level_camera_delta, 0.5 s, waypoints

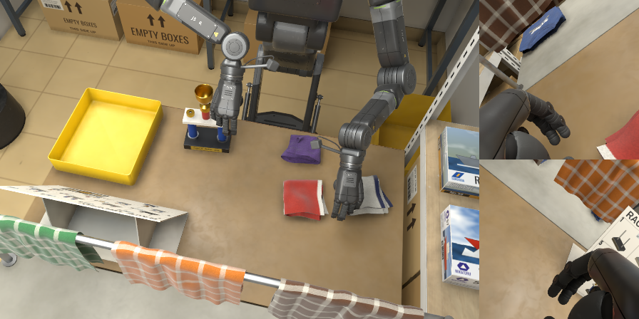R -10 950 719, 0 100 0, -22 0 -98, 21, tips 15 29 124, 24 65 125, 6 65 125, -10 40 66, -21 39 59. L 290 1108 538, -2 98 -19, 13 19 97, 20, tips 15 -29 124, 23 -65 125, 6 -64 125, -10 -41 65, -21 -39 60. Base. Camera 1173, 1 84 54, 100 -1 0

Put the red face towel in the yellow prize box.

R500500500500500500499t500499500i500501500m500500500r500500500l500500499 L508477496494495501501t500500500i500500500m500500500r500500500l501500499 B500500500
